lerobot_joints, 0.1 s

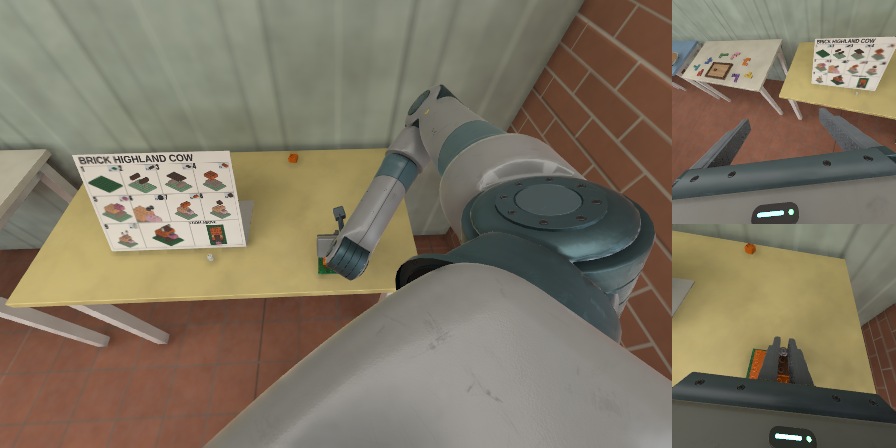R joints 65 49 -127 135 10 -105 -34, 416 -361 96, 52 -45 -73, -66 -75 0, 14. L joints 92 82 -45 139 91 -96 -142, 462 398 594, 68 -3 -73, -24 -95 -18, 128. Torso joints 804. Base. Head -43 55. Camera 106 -48 779, 42 -39 -82, -68 -73 0
{"right_j1.pos": 64.6, "right_j2.pos": 49.0, "right_j3.pos": -126.8, "right_j4.pos": 135.3, "right_j5.pos": 10.4, "right_j6.pos": -104.8, "right_j7.pos": -33.7, "right_grip.pos": 11, "left_j1.pos": 92.1, "left_j2.pos": 81.9, "left_j3.pos": -44.7, "left_j4.pos": 139.2, "left_j5.pos": 91.1, "left_j6.pos": -95.6, "left_j7.pos": -142.3, "left_grip.pos": 100, "t1.pos": 804.4, "forward.pos": 0.0, "left.pos": 0.0, "turn_left.pos": 0.0, "pan.pos": -43.0, "tilt.pos": 55.0}

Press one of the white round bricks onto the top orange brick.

{"right_j1.pos": 64.5, "right_j2.pos": 49.0, "right_j3.pos": -126.8, "right_j4.pos": 134.9, "right_j5.pos": 10.3, "right_j6.pos": -104.4, "right_j7.pos": -33.7, "right_grip.pos": 0, "left_j1.pos": 92.1, "left_j2.pos": 81.9, "left_j3.pos": -44.7, "left_j4.pos": 139.2, "left_j5.pos": 91.0, "left_j6.pos": -95.7, "left_j7.pos": -142.3, "left_grip.pos": 100, "t1.pos": 804.2, "forward.pos": 0.0, "left.pos": 0.0, "turn_left.pos": 0.0, "pan.pos": -42.9, "tilt.pos": 55.0}
